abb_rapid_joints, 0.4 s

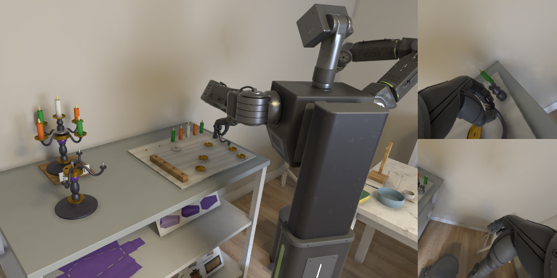R joints -9 128 15 119 99 -46 46, 483 -302 1184, 0 0 -100, 100 0 0, 81, tips 13 -10 103, 18 89 104, 3 90 105, -11 90 102, -24 88 86. L joints 83 11 -119 67 42 -70 117, 658 111 879, 19 9 -98, -79 -58 -21, 15, tips 13 -25 104, 20 -53 105, 5 -54 105, -8 -33 49, -18 -34 44. Torso joints 769. Base. Camera -803 594 1543, 87 -25 -42, -24 -97 9
T_ROB_R: MoveAbsJ [-8.8,128.2,14.9,118.8,98.9,-46.2,45.9], vmax, fine, tool0;
T_ROB_R: g_MoveTo 80.6;
T_ROB_R: Set_thumb [12.5,-10.4,103.3];
T_ROB_R: Set_index [17.7,89.0,104.3];
T_ROB_R: Set_middle [3.3,89.6,105.3];
T_ROB_R: Set_ring [-10.5,89.9,102.2];
T_ROB_R: Set_little [-23.7,87.8,85.8];
T_ROB_L: MoveAbsJ [83.0,10.9,-118.9,66.6,42.4,-70.3,117.0], vmax, fine, tool0;
T_ROB_L: g_MoveTo 15.4;
T_ROB_L: Set_thumb [12.7,-25.3,104.1];
T_ROB_L: Set_index [19.5,-52.5,104.7];
T_ROB_L: Set_middle [5.2,-54.0,104.8];
T_ROB_L: Set_ring [-8.0,-33.4,48.9];
T_ROB_L: Set_little [-18.0,-34.3,43.9];
Set_torso [768.7];
Set_base [0.0,0.0,0.0];

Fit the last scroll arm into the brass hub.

T_ROB_L: MoveAbsJ [83.4,11.3,-118.7,67.3,42.5,-70.6,116.9], vmax, fine, tool0;
T_ROB_L: g_MoveTo 0.7;
T_ROB_L: Set_thumb [13.9,-36.2,101.2];
T_ROB_L: Set_index [18.6,-47.1,103.1];
T_ROB_L: Set_middle [5.0,-48.8,102.9];
T_ROB_L: Set_ring [-8.9,-35.3,47.2];
T_ROB_L: Set_little [-17.9,-34.3,43.7];
Set_base [-0.1,-0.3,0.0];
